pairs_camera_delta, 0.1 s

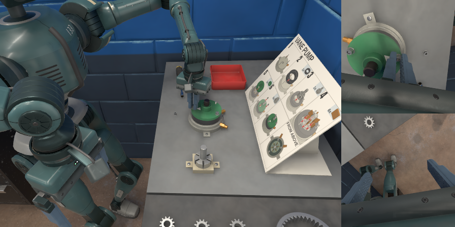R -158 147 440, 6 75 66, -37 63 -69, 110. L 83 -30 874, 5 76 65, -88 -28 39, 9. Base. Camera 636, -6 -75 -66

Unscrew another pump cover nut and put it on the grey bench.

R: position x=+0 y=+0 z=+0 | L: position x=+2 y=+0 z=+0 rotation rx=-1.3 ry=-16.2 rz=-14.5 grip=-9
